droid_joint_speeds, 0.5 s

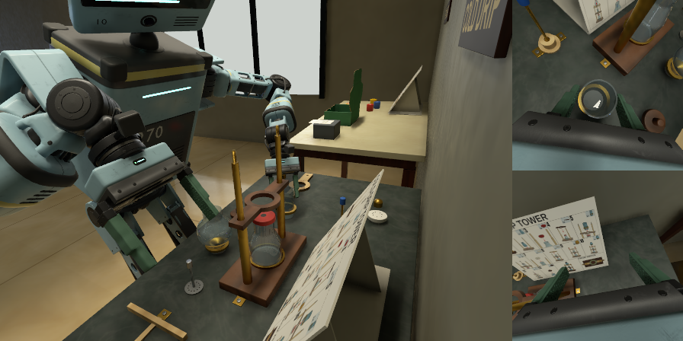R joints 61 61 -22 131 -128 91 45, 501 -335 302, 65 1 -76, 1 -100 0, 110. L joints 92 65 -102 128 -132 37 21, 406 185 80, 33 -48 -81, -82 -57 0, 64. Torso joints 423. Base. Camera 760 -548 519, -49 78 -39, 86 50 -7

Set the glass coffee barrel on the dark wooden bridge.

[0.00, 0.00, 0.00, 0.00, 0.00, 0.00, 0.00, 0.00, 0.04, 0.02, 0.02, 0.05, 0.06, 0.04, -0.02, 0.60, 0.000, 0.000, 0.000, 0.000]
